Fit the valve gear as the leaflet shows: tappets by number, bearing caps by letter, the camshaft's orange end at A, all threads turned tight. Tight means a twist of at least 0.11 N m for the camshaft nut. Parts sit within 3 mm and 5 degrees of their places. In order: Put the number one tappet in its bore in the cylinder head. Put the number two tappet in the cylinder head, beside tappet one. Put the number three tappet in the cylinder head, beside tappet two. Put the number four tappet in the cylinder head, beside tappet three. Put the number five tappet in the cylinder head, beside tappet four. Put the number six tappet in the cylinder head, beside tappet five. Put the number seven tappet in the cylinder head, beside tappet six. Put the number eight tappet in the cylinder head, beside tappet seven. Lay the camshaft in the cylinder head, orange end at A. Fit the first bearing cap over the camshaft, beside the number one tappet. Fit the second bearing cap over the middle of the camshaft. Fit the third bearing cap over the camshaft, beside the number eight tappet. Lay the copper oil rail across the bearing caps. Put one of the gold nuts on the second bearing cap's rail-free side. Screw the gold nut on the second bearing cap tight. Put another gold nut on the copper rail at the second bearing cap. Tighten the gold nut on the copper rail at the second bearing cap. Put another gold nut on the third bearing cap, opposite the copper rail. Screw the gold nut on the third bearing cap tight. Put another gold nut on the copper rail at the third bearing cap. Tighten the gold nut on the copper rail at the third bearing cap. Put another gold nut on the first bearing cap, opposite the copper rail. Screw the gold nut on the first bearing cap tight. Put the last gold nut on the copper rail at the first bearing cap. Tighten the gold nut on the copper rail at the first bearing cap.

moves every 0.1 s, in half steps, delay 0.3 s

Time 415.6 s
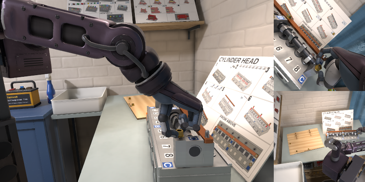C513 R521541330499600500598501518004t505527590i524549592m505538558r492533553l482533548e435479331

hold
Rt506505498i497495497
Rt506505497
R498502504t506505497i496495497
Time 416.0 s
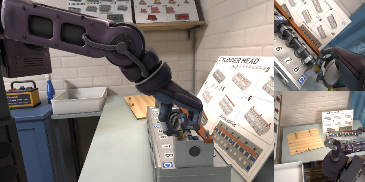C513 R521541330499600500598501518001t508529591i521548592m505538558r492533553l482533548e435479331

Rt507505497
Rt506506497
Ri499494497
Rt502499500i499500500
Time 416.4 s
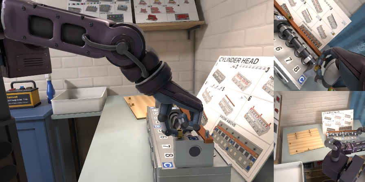C513 R521541330499600500598501518003t511528591i518549592m505538558r492533553l482533548e435479331

Rt502498500i499503500
Rt501496500i499505500
Rt499497499i500504499
Rt495498499i504501499
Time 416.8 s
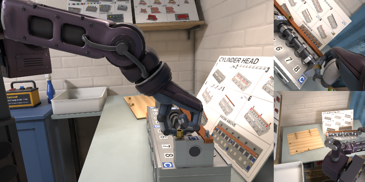C513 R521541330499600500598501518004t515527590i515550592m505538558r492533553l482533548e435479331

Rt491501500i508498500
Rt490502500i509496500
Rt493503500i505496500
Rt499505500i500494499
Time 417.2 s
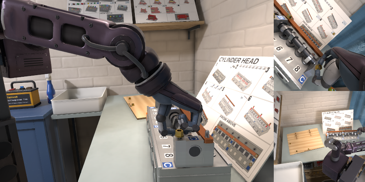C513 R521542330499600500598501518009t513524590i517554592m505538558r492533553l482533548e435479331

Rt504508499i496493498
Rt506509498i496492497
Rt506505499i497495498
Rt506505498
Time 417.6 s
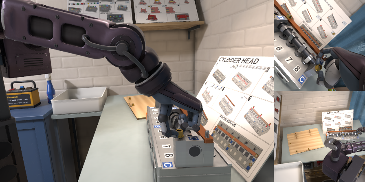C513 R521541330499600500598501518002t506528590i523548591m505538558r492533553l482533548e435479331

Ri496495497
Rt506505497i496495497
Rt506505497i496495497
Rt506505497i496495497
